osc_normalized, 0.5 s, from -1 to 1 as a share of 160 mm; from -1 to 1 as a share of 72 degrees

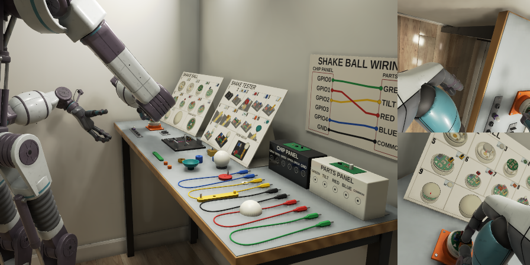R 695 -210 47, 13 -6 -99, 51 -85 12, 0, tips 24 42 134, 27 69 137, 9 55 84. L 582 -17 33, -6 -99 -10, -24 -9 97, 119, tips 22 14 152, 30 -130 154, 6 -130 154. Base. Camera -1018 -940 424, 94 27 -23, 27 -96 0

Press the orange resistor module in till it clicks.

[0.039, -0.062, 0.037, -0.013, 0.043, 0.036, 0.88, -0.001, -0.013, -0.003, -0.006, 0.047, -0.006, 0.000, -0.001, 0.050, 0.000, 0.000, 0.000, 0.000, 0.000, 0.000, -1.00, 0.000, 0.000, 0.000, 0.000, 0.000, 0.000, 0.000, 0.000, 0.000, 0.000, 0.000, 0.000]
